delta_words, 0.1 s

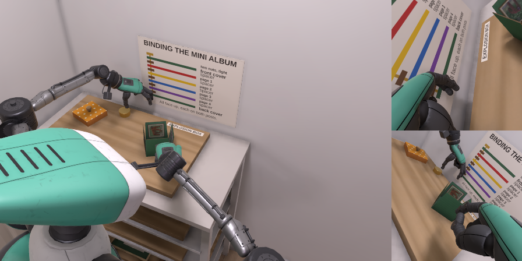R -83 803 730, -4 97 25, -13 -25 96, 0, tips 32 78 94, 29 110 122, 6 40 64, -10 38 59, -22 38 54. L -216 843 1113, 9 97 23, -97 13 -18, 81, tips 15 1 125, 24 -95 126, 7 -94 125, -10 -40 66, -22 -39 60. Base. Camera 925, 2 66 75, 100 -2 0

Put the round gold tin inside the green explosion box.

Rt500500500i500500500m500500500r500500500l500500500 L left 9 up 1 open 1t500500500i500500500m500499500r500500500l500500499 B500500500
